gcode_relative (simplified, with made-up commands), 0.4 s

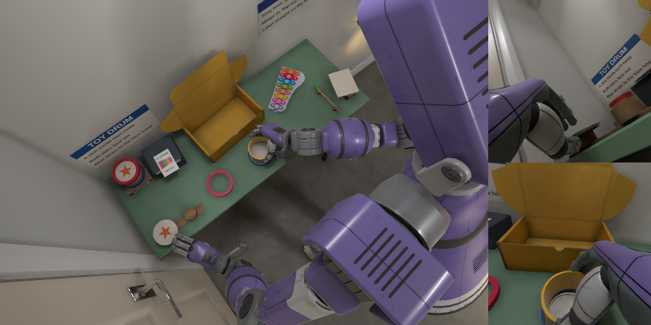R 433 64 59, 15 45 -88, 96 -29 1, 76, tips 15 0 124, 21 89 126, 4 91 125, -13 88 122. L 398 455 31, 86 34 -39, -36 -14 -92, 18, tips 15 -31 124, 21 -63 126, 4 -64 125, -13 -64 122. Base. Camera 141 299 1065, 28 -15 -95, -69 -72 -8

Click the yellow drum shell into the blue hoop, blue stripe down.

T1 G91 G1 X0.7 Y3.5 Z-4.9 A-1.2 B0.2 C0.0 S60.6
T1 M100 (thumb) 0.0 2.3 -0.9
T1 M100 (index) 0.0 -3.2 -0.8
T1 M100 (middle) 0.1 -2.0 -1.0
T2 G91 G1 X25.7 Y9.3 Z-0.7
